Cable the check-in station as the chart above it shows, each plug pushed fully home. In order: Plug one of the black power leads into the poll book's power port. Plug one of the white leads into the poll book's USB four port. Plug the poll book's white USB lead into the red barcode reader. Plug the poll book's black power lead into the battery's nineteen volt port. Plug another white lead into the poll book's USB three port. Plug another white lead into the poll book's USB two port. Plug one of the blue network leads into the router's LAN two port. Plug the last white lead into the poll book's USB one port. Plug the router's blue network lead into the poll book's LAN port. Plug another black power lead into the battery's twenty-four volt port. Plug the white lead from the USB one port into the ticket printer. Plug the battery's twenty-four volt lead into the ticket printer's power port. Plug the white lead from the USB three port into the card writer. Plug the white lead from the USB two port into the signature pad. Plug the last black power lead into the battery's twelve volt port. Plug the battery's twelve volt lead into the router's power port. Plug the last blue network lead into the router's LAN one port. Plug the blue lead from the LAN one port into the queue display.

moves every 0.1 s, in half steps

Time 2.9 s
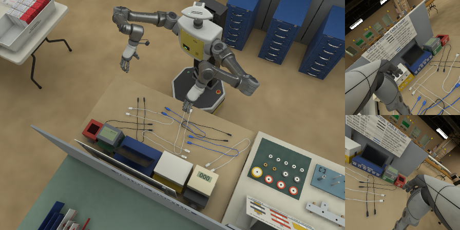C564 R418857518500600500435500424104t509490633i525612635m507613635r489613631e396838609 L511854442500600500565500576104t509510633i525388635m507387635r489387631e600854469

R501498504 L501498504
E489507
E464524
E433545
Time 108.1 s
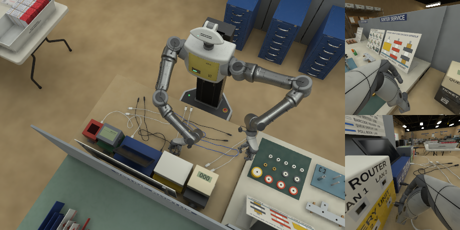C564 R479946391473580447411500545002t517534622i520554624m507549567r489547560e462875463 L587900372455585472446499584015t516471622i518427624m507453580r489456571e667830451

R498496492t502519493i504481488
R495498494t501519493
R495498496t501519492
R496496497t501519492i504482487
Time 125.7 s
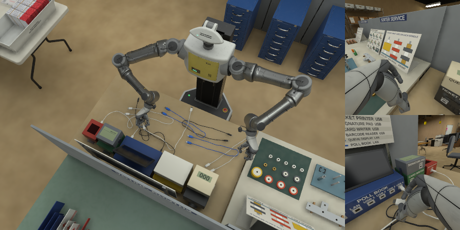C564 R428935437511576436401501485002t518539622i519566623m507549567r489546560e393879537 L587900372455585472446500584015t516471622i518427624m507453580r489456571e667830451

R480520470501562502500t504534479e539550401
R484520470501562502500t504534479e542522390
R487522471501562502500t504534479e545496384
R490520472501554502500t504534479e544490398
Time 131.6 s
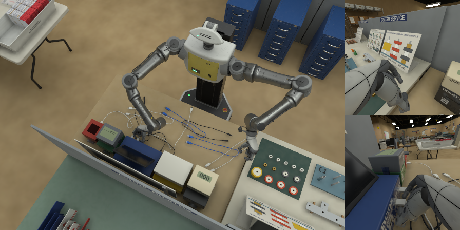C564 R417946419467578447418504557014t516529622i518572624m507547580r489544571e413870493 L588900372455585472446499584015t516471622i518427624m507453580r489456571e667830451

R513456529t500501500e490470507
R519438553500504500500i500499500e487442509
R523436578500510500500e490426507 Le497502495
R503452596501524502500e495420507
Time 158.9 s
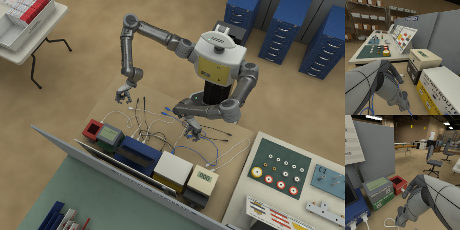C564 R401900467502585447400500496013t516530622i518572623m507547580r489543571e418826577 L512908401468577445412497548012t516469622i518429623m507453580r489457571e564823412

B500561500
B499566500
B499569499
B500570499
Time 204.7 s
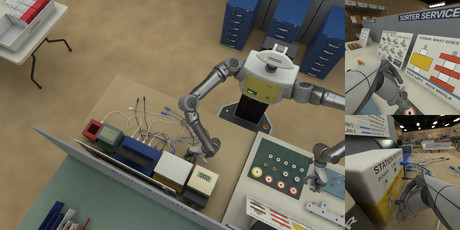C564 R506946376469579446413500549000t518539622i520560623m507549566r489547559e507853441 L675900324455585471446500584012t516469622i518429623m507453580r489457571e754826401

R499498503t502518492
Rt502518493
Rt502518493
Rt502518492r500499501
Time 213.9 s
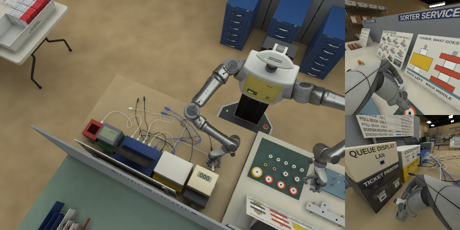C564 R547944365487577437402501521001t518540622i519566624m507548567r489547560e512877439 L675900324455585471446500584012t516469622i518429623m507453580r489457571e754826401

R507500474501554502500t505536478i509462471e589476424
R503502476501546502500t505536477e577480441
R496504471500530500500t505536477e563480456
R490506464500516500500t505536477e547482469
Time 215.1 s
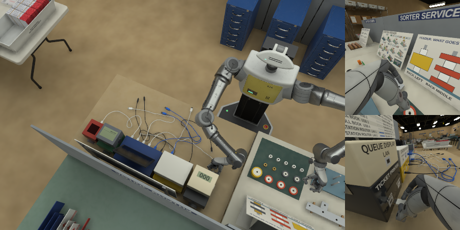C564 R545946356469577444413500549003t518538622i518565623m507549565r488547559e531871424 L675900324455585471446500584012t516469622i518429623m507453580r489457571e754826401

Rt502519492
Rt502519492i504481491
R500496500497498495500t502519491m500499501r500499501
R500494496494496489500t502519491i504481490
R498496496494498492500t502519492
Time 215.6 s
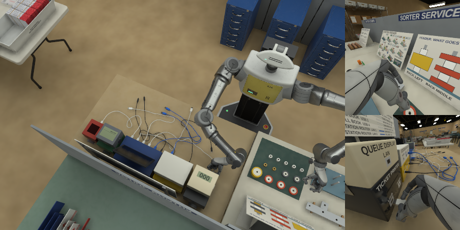C564 R545946355472577442412504548002t518538622i519565624m507549567r489547560e529871425 L675900324455585471446500584012t516469622i518429623m507453580r489457571e754826401

R497498499t502519492
Rt502519492
Rt502519492
Rt502519492
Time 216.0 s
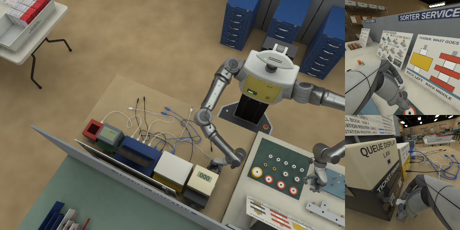C564 R545946355473576441412506547002t518538622i519565624m507548567r488547560e528871425 L675900324455585471446500584012t516469622i518429623m507453580r489457571e754826401

Rt502519492
Rt502519492
R498498501499500498500t502519492
R498496501498498496500t502519492
Rt502519492
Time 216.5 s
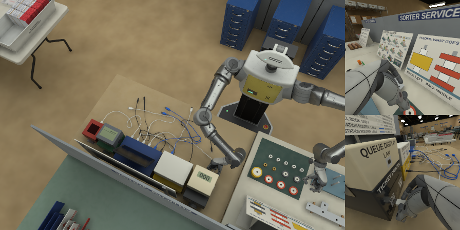C564 R545946354475576440412507547002t518538622i519565624m507548567r488547560e528870426 L675900324455585471446500584012t516469622i518429623m507453580r489457571e754826401

R498498501t502519492
R497498499t503519492
R497498499t503519492
R496498497t503519492
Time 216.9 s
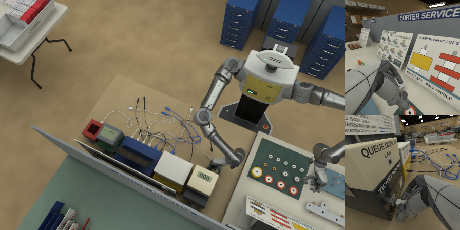C564 R545946354475576440412507547002t518538622i519565624m507548567r488547560e528870426 L675900324455585471446500584012t516469622i518429623m507453580r489457571e754826401

R495498496t503519492
Rt503521491i504479489
Rt503525488i505475485
Rt504529485i506472482
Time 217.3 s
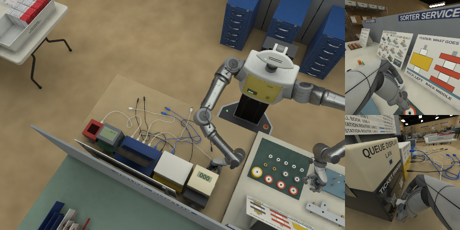C564 R545946353475576440412507547002t518538622i519565624m507548567r488547560e528870426 L675900324455585471446500584012t516469622i518429623m507453580r489457571e754826401

Rt505532482i507469479
Rt505537478i508465474
Rt506538477i509464472
Rt506538477
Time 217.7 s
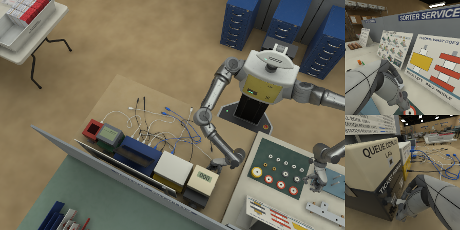C564 R545946353475576440412507547002t518539622i519566624m507548567r488547560e528870426 L675900324455585471446500584012t516469622i518429623m507453580r489457571e754826401

R496498497t506537477
R495498496t506537477
R491498491t506537477
R489498488t505537478
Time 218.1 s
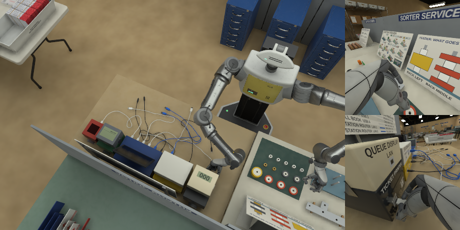C564 R544946353475576440412507547002t518540622i518567623m507548567r488547560e528870426 L675900324455585471446500584012t516469622i518429623m507453580r489457571e754826401

R489498483t505537478
R485498481t505537478i509462472
R488500486t505536477
Rt505536477
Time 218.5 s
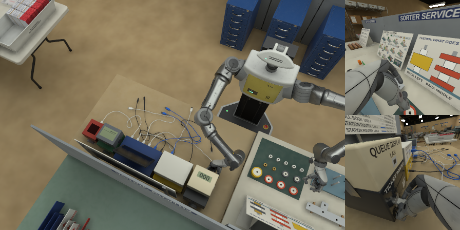C564 R544946351475576441412507547001t518540622i518567623m507548567r488547560e529871425 L675900324455584471446500584012t516469622i518429623m507453580r489457571e753826401

Rt505536477
Rt505536478
Rt503530484i507467480
R494498497t501512495i502486494
R500498504t500499500i500500501
Ri500501500
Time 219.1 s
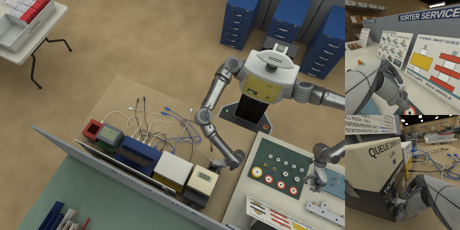C564 R544946351475576440412508547002t518539622i518567623m507548567r488547560e528870425 L675900324455585471446500584012t516469622i518429623m507453580r489457571e753826401

R502498504i500502500
Rt500500499
R501496506t500498500i500502500
R508474519t499493500i499505499m500499503r500499503
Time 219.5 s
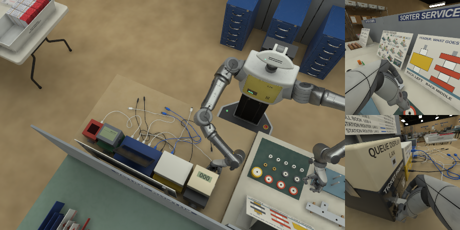C564 R544945352475576440412507547005t518538621i518570624m507548567r488547560e528870425 L675900324455585471446500584012t516469622i518429623m507453580r489457571e754826401

R516448535t499492501i499505500m500498507r501498506
R524436558500492500500i499502500m500499509r501497507e477436508
R528440583501482502500i500499500r500498507e476418510
R514456608503474505500i500498500m500500505e466418522
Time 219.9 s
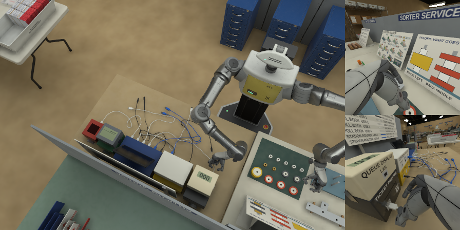C564 R549934363479576438409507540014t516530622i517574623m507547576r489543568e523858427 L675900324455585471446500584012t516469622i518429623m507453580r489457571e754826401

R495478627503466505500i500498500m500500503r500500503e447436541
R480506635505462504500m500500503
R476526630505462506500
R482544611503466505500
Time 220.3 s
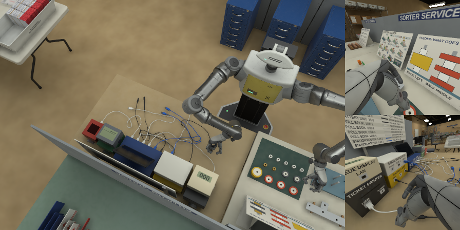C564 R547934389493576435401503514013t516530622i518572623m507547580r489543571e512849437 L675900324455585471446500584012t516469622i518429623m507453580r489457571e754826401

R490556593503472505500
R497556572502480504500
R500550552501490502500
R502530530
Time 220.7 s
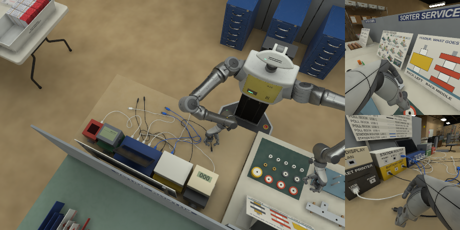C564 R546945405501576435400500498013t516530622i518572623m507547580r489543571e508856441 L675900324455585471446500584012t516469622i518429623m507453580r489457571e754826401

R500510513
hold
hold
R498518483500498500500
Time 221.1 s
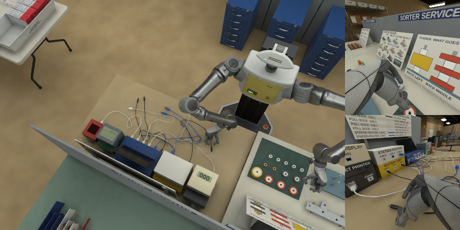C564 R547947406501576436400500499013t516530622i518572623m507547580r489543571e508858440 L675900324455585471446500584012t516469622i518429623m507453580r489457571e754826401

R497534468
R498536474
R500528487
R499516498
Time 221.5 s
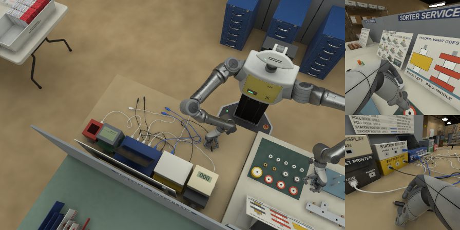C564 R546954401501577436400500498013t516530622i518572623m507547580r489543571e509863439 L675900323455585471446500584012t516469622i518429623m507453580r489457571e754826401

hold
hold
hold
R499502503t500501500i500499500
Rt501504500i501496500
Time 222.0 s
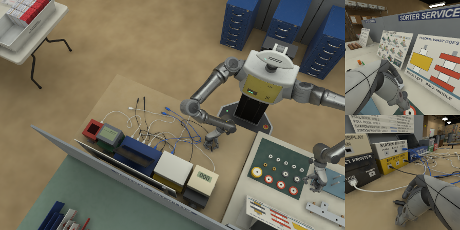C564 R546954401502576435400500498012t516531622i518571623m507547580r489543571e509863439 L675900324455585471446500584012t516469622i518429623m507453580r489457571e754826401

hold
Rt500504501i500496501
Rt500504501i500496501
Ri500495500
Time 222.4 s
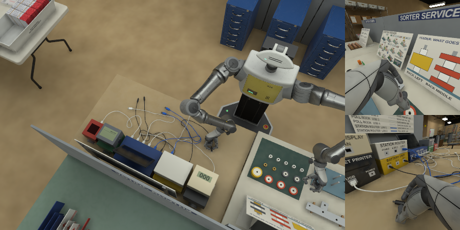C564 R546955401502576436400500498005t517536622i518566624m507547580r489543571e509863439 L675900324455585471446500584012t516469622i518429623m507453580r489457571e754826401

Rt501505500i501495500
Rt501505500i501495500
Ri501495500
Rt500504499i500495498m500500499
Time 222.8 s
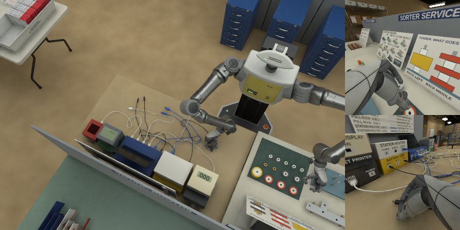C564 R546955401501576436400500498000t518538623i519562625m507547580r489543571e509863439 L675900324455585471446500584012t516469622i518429623m507453580r489457571e754826401

Rt501509497i501491495m500500497r500500497
Rt501513495i502487493m500500496
Rt501513495r500500497
Rt501513496m500500497r500500497
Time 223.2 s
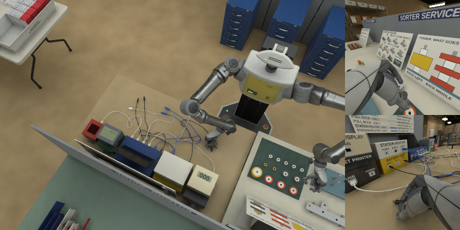C564 R546955401501576436400500498000t518539622i519561623m507547576r489543568e509863439 L675900324455585471446500584012t516469622i518429623m507453580r489457571e754826401

Rt501512496m500500497r500500497
Rt501512496m500500497r500500497
R498494501t502519492i504481489m500500497r500501497
R496476493500502500500t504531483i507471479m500500497
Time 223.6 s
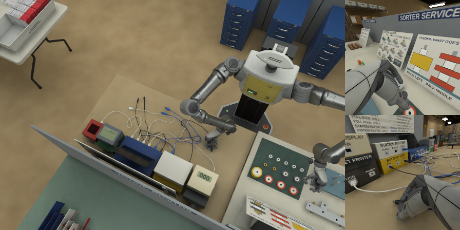C564 R546954400501577436400500498000t518540622i519560623m507547572r489544564e509863439 L675900324455585471446500584012t516469622i518429623m507453580r489457571e754826401

R492458477500510500500t504532483m500500497r500501498
R485446458500524500500t503527487i505476484m500500497r500501497
R474450437500536500500t502522490i504480488m500500497
R461466412500546500500t502522490m500501498r500501498
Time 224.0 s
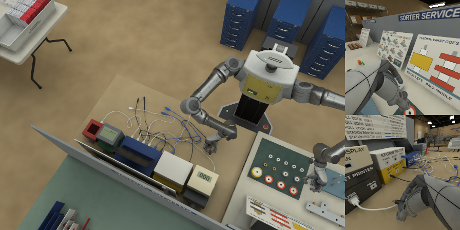C564 R541944389488577437402500518000t518540622i520560623m507547568r489545561e510857438 L675900324455585471446500584012t516469622i518429623m507453580r489457571e754826401

R454484400500548500500t503526487i505476484r500502499
R452500405500544500500t504530484i506473481m500502499
R458510420498536501500t504533481i506471477
R465516437498522501500t505536478i508468474
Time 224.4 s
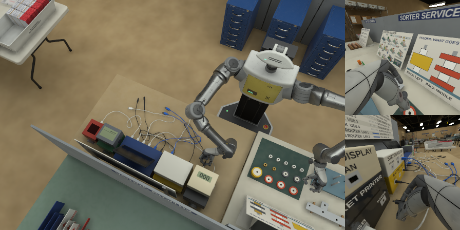C564 R531945370470577444412500547000t518540622i519560623m507549567r489547560e516860432 L675900323455585471446500584012t516469622i518429623m507453580r489457571e754826401

R474516459t505538476i508467472
R488508481497500499500t505537477
R496500497t505537477
Rt504533480i507468475
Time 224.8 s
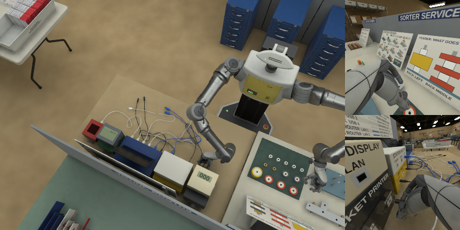C564 R529946365469577444413500548000t518542622i519562623m507549567r489547560e518863431 L675900324455585471446500584012t516469622i518429623m507453580r489457571e754826401

Rt503528484i506471480m500500499r499501499
R499500503500500500500t502523488i505475485m500501498r499501498
R497498499504500498500t502518491i504480489
R498496496507500496500t501517492i503482490m499500500r501500500
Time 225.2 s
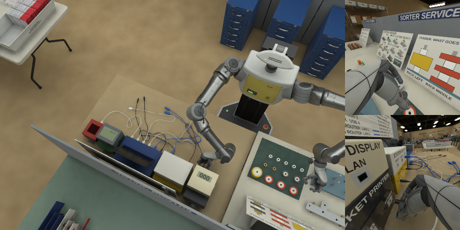C564 R528946365470578445412500548000t518541622i519561623m507550565r488547558e518863431 L675900324455585471446500584012t516469622i518429623m507453580r489457571e754826401

R499496494507500496500t502517492m500499501r500500501
R498498496t502517492m500499502
Rt502517492
Rt502517492r500499501
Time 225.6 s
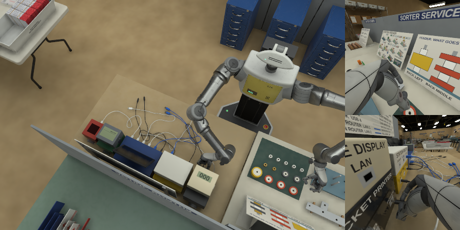C564 R528946364471580447412500548000t518540622i521561623m507549567r488547559e519862431 L675900324455585471446500584012t516469622i518429623m507453580r489457571e754826401

Rt502518492
Rt502518492
Rt502518492
Rt502517492
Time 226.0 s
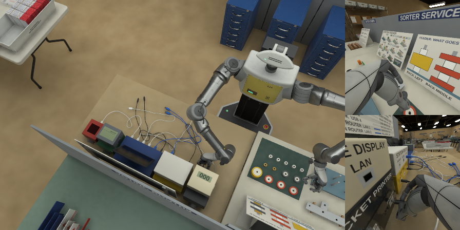C564 R528946364471580447412500548000t518541622i521561623m507549567r489546560e519862431 L675900324455585471446500584012t516469622i518429623m507453580r489457571e754826401

Rt502517492
Rt502518492
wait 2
R501498502498506501500
R504498503496512502500
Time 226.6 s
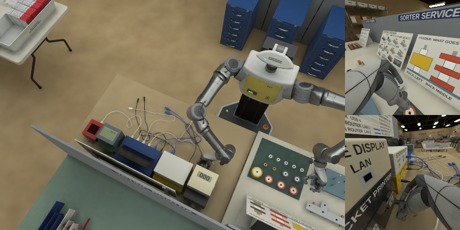C564 R528946364470579447413500550000t518541622i521561623m507549567r489546560e519863431 L675900324455585471446500584012t516469622i518429623m507453580r489457571e754826401

R503498501496510502500
hold
R497498499498502501500
R497498499
